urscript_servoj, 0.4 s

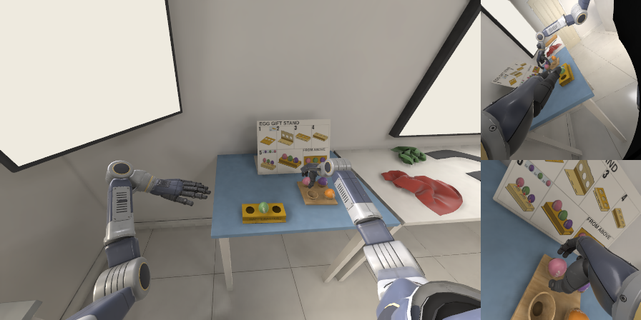R joints 50 56 -50 60 39 -57 1, 653 -438 875, 10 -2 -99, 98 -14 10, 60, tips 15 9 125, 24 84 126, 6 84 126, -10 41 66, -21 39 59. L joints 9 49 5 64 55 -115 -80, 535 137 936, -1 -30 -95, 4 95 -30, 30, tips 56 -104 75, 27 -144 97, 4 -153 102, -17 -144 98, -40 -121 88. Torso joints 562. Camera 121 -14 1438, 79 -12 -60, -15 -99 0
servoj([0.8739, 0.9723, -0.8712, 1.0467, 0.6835, -0.9967, 0.0119]) # right
rq_move(96) # right
set_thumb([0.015, 0.009, 0.125]) # right
set_index([0.024, 0.084, 0.126]) # right
set_middle([0.006, 0.084, 0.126]) # right
set_ring([-0.010, 0.041, 0.066]) # right
set_little([-0.021, 0.039, 0.059]) # right
servoj([0.1522, 0.8518, 0.0959, 1.1090, 0.9664, -2.0125, -1.3993]) # left
rq_move(176) # left
set_thumb([0.056, -0.104, 0.075]) # left
set_index([0.027, -0.144, 0.097]) # left
set_middle([0.004, -0.153, 0.102]) # left
set_ring([-0.017, -0.144, 0.098]) # left
set_little([-0.040, -0.121, 0.088]) # left
set_torso([0.562])

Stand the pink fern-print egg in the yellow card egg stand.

servoj([0.8771, 0.9707, -0.8711, 1.0502, 0.6834, -0.9981, 0.0110]) # right
rq_move(121) # right
set_thumb([0.015, 0.014, 0.125]) # right
set_index([0.024, 0.080, 0.126]) # right
set_middle([0.006, 0.079, 0.126]) # right
set_ring([-0.010, 0.041, 0.065]) # right
rq_move(175) # left
set_middle([0.004, -0.154, 0.102]) # left
set_little([-0.040, -0.123, 0.085]) # left
